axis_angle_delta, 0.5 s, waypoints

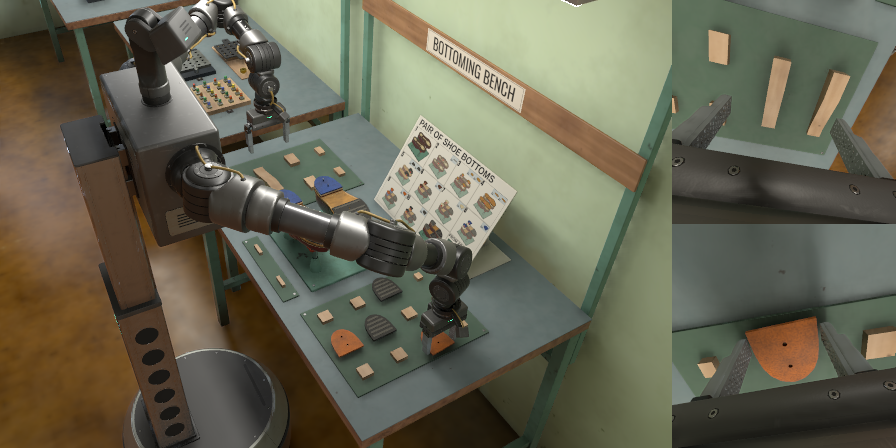R 532 -506 19, 0 0 -100, -99 -10 0, 75. L 401 268 191, 0 0 -100, -100 -4 0, 108. Base. Camera -173 -1308 1315, 34 67 -66, 89 -46 0

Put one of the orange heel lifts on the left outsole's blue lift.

right position: 0.0 2.2 1.5; gripper: 6.8
left position: 0.0 0.0 0.0
base: 0.0 0.0 0.0
